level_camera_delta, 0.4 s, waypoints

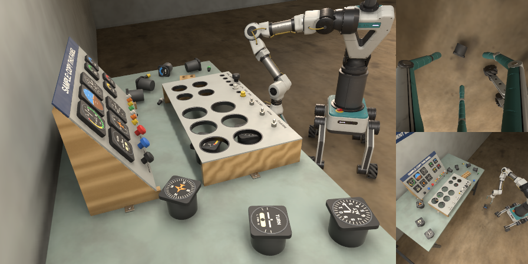R 386 1046 1612, 0 100 1, 96 0 28, 119, tips 0 -66 200, 57 33 200, -57 33 200. Base. Camera 1392, -4 53 85, 100 8 0

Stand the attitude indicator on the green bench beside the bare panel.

R500561495500504502501t500500500i500500500m499500500 B500500500
